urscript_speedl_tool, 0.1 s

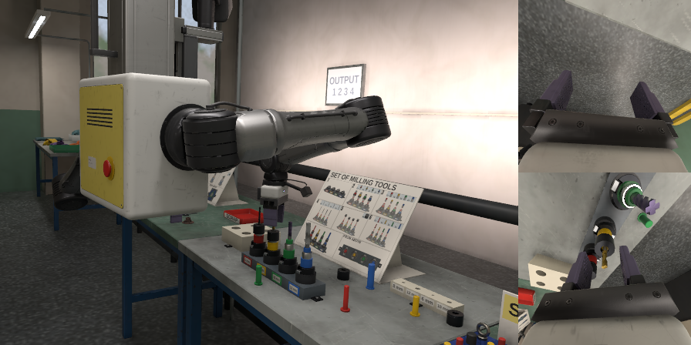R 54 299 1241, 1 100 0, -36 0 -93, 46. L -285 340 1414, 0 100 0, 62 0 -79, 94. Base. Camera 458, 0 13 99, 100 -4 0

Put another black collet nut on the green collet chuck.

speedl(in_tool([0.020, 0.005, -0.106, -0.01, -0.04, -0.05]), a=5) # right
rq_move(131) # right
speedl(in_tool([0.000, 0.000, 0.000, 0.00, 0.00, 0.00]), a=5) # left
rq_move(0) # left
set_base([0.000, 0.000, 0.00])
